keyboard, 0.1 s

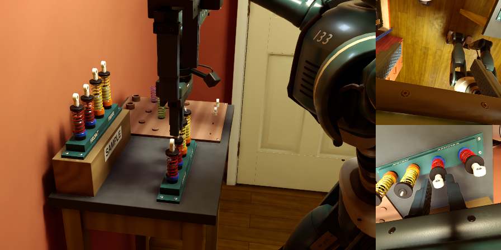R -21 422 871, -1 100 0, -23 0 -97, 24. L -6 159 479, 0 100 0, 19 0 98, 110. Base. Camera 547, 1 43 90, 100 -1 0

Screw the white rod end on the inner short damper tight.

R> s1 q12
